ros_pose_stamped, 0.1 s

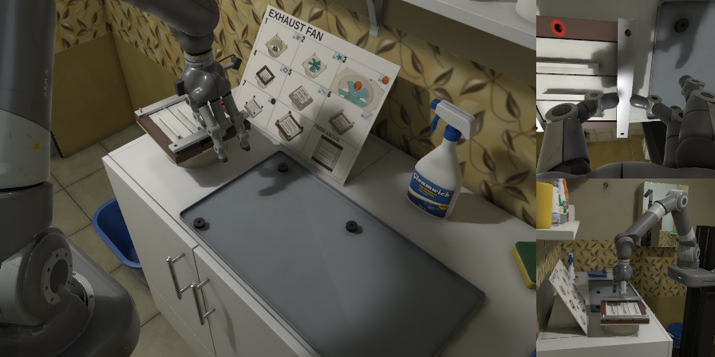R 577 197 120, -1 -5 -100, -20 -98 5, 16, tips 0 -23 158, 30 95 176, 0 17 160, -30 95 176. Camera 26 -464 809, 53 47 -71, 65 -76 -2
pose: {position: {x: 0.5768, y: 0.1975, z: 0.1199}, orientation: {x: 0.994, y: -0.102, z: -0.003, w: 0.025}}
gripper: {position: 0.0160}
thumb: {thumb_x: 0.0000, thumb_y: -0.0225, thumb_z: 0.1584}
index: {index_x: 0.0303, index_y: 0.0955, index_z: 0.1762}
middle: {middle_x: 0.0000, middle_y: 0.0168, middle_z: 0.1604}
ring: {ring_x: -0.0303, ring_y: 0.0951, ring_z: 0.1759}

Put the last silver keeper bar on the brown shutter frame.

pose: {position: {x: 0.5759, y: 0.1975, z: 0.1126}, orientation: {x: 0.994, y: -0.102, z: -0.003, w: 0.025}}
gripper: {position: 0.0012}
thumb: {thumb_x: 0.0000, thumb_y: -0.0168, thumb_z: 0.1557}
index: {index_x: 0.0303, index_y: 0.0953, index_z: 0.1763}
middle: {middle_x: 0.0000, middle_y: 0.0089, middle_z: 0.1567}
ring: {ring_x: -0.0303, ring_y: 0.0947, ring_z: 0.1760}
